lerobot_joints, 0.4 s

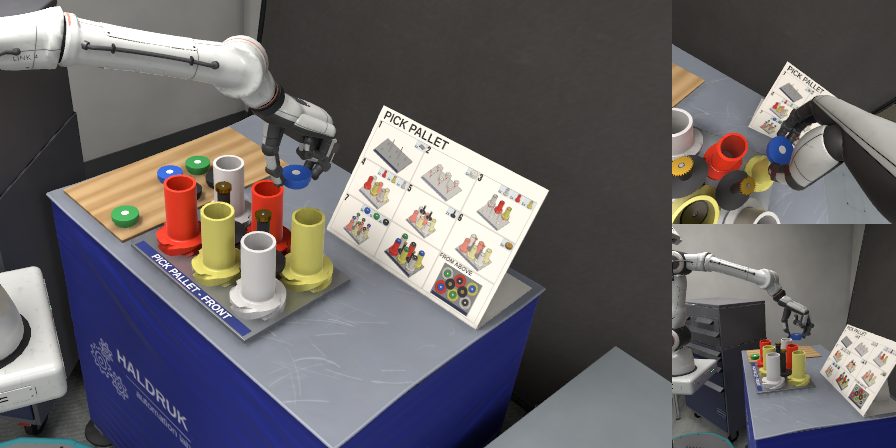R joints 0 5 102 1 44 -31, 661 51 243, 0 1 -100, 98 21 0, 51, tips 22 31 176, 33 103 178, 9 103 177, -14 61 80, -31 59 72. Torso joints 462. Base. Camera 166 -1123 1053, 36 72 -59, 91 -41 6
{"j1.pos": 0.0, "j2.pos": 4.7, "j3.pos": 101.6, "j4.pos": 0.9, "j5.pos": 43.9, "j6.pos": -30.5, "grip.pos": 38, "thumb_x.pos": 21.6, "thumb_y.pos": 30.7, "thumb_z.pos": 176.3, "index_x.pos": 33.5, "index_y.pos": 103.2, "index_z.pos": 177.9, "middle_x.pos": 8.6, "middle_y.pos": 103.1, "middle_z.pos": 177.5, "ring_x.pos": -14.1, "ring_y.pos": 61.1, "ring_z.pos": 79.6, "little_x.pos": -30.9, "little_y.pos": 59.0, "little_z.pos": 72.3, "t1.pos": 461.8, "forward.pos": 0.0, "left.pos": 0.0, "turn_left.pos": 0.0}

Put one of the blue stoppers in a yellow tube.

{"j1.pos": 4.4, "j2.pos": 8.6, "j3.pos": 102.6, "j4.pos": 8.0, "j5.pos": 39.2, "j6.pos": -38.5, "grip.pos": 27, "thumb_x.pos": 22.3, "thumb_y.pos": 44.6, "thumb_z.pos": 173.8, "index_x.pos": 32.8, "index_y.pos": 96.3, "index_z.pos": 176.7, "middle_x.pos": 8.6, "middle_y.pos": 95.8, "middle_z.pos": 175.7, "ring_x.pos": -14.4, "ring_y.pos": 61.5, "ring_z.pos": 79.2, "little_x.pos": -30.3, "little_y.pos": 59.0, "little_z.pos": 72.3, "t1.pos": 461.9, "forward.pos": 0.0, "left.pos": 0.2, "turn_left.pos": 0.0}
